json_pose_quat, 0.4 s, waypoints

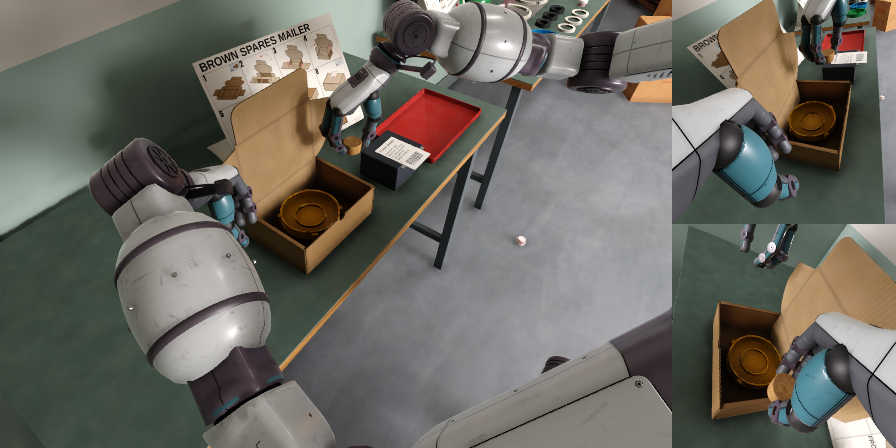R 668 -68 954, -1 0 -100, 57 82 0, 31, tips 21 30 153, 30 83 154, 6 80 154. L 673 255 965, -22 -16 -96, -59 81 0, 32, tips 21 -32 153, 30 -84 155, 6 -84 155. Base. Camera 228 577 1540, 41 -54 -74, -80 -60 0
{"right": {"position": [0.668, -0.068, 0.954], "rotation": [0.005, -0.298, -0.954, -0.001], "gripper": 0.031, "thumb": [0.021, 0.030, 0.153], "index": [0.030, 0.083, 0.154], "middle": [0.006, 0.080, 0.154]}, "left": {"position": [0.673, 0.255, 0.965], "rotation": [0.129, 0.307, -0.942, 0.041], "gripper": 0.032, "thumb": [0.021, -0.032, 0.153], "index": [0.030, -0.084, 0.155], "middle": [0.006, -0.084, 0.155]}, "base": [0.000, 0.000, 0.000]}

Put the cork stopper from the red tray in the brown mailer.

{"right": {"position": [0.689, 0.028, 0.936], "rotation": [0.002, -0.279, -0.960, -0.002], "gripper": 0.016, "thumb": [0.023, 0.046, 0.149], "index": [0.029, 0.072, 0.151], "middle": [0.006, 0.075, 0.152]}, "left": {"rotation": [0.129, 0.307, -0.942, 0.042], "index": [0.030, -0.084, 0.154], "middle": [0.005, -0.084, 0.155]}}
